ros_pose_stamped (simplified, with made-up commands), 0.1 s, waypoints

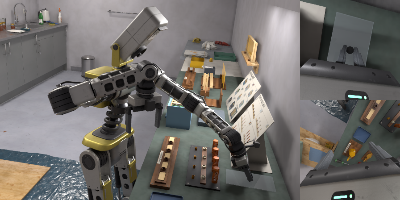R 330 -300 328, 0 0 -100, 49 87 0, 110. L 673 112 19, 48 14 -86, 27 -96 0, 21. Base. Camera 832 -1228 810, -43 84 -34, 88 48 6
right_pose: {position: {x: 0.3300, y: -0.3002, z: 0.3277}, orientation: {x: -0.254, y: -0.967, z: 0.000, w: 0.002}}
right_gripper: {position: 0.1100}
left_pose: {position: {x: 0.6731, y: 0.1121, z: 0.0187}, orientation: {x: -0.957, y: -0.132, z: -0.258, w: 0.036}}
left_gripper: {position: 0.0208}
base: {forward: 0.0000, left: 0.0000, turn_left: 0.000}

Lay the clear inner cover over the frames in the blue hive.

right_pose: {position: {x: 0.3295, y: -0.3000, z: 0.3280}, orientation: {x: -0.250, y: -0.968, z: 0.000, w: 0.001}}
left_pose: {position: {x: 0.6731, y: 0.1120, z: 0.0339}, orientation: {x: -0.958, y: -0.129, z: -0.254, w: 0.033}}
left_gripper: {position: 0.0003}
base: {forward: 0.0003, left: 0.0000, turn_left: 0.001}
